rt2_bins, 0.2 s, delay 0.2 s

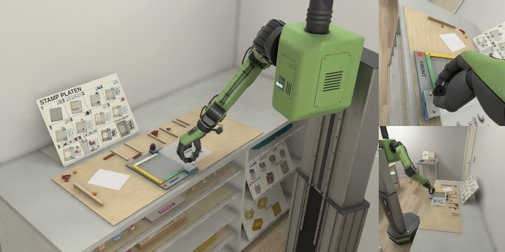R 234 -435 80, -1 1 -100, 98 -21 -1, 18, tips 15 30 124, 24 63 125, 6 62 125, -10 43 56. Base. Camera 805 944 1067, -33 -81 -49, -93 37 2

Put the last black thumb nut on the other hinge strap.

0 129 128 127 127 128 128 248 128 128 128 128 128 128 128 128 128 128 128 128 128 128 128
